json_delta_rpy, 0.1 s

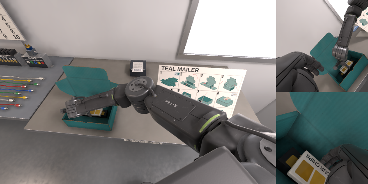R 583 42 53, 2 -1 -100, 87 -50 2, 50, tips 13 8 104, 17 71 105, 3 71 105, -11 72 102, -23 67 92. L 371 294 343, 18 -19 -97, -69 68 -26, 62, tips 13 -2 105, 18 -76 105, 3 -77 105, -11 -77 102, -23 -78 91. Base. Camera 125 -29 658, 60 -27 -75, -41 -91 0

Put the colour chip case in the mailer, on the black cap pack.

{"right": {"position": {"x": 0.2, "y": -0.3, "z": -1.5}, "grip": 0.43}}
